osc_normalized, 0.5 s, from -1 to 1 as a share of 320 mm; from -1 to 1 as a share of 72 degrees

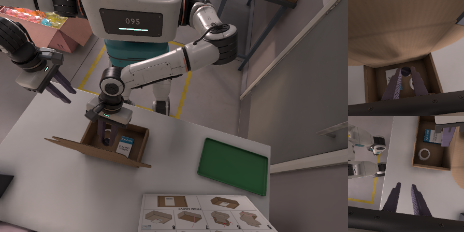R 347 -235 962, 3 13 -99, 96 -28 -1, 30. L 504 -96 914, 38 -23 -90, -34 -94 10, 27. Base. Camera 682 66 1548, -40 13 -91, 5 99 12

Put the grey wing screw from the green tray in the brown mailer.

[0.000, 0.000, 0.000, 0.000, 0.000, 0.000, 0.53, 0.001, -0.111, -0.247, 0.069, 0.004, 0.049, 0.61, 0.000, 0.000, 0.000]
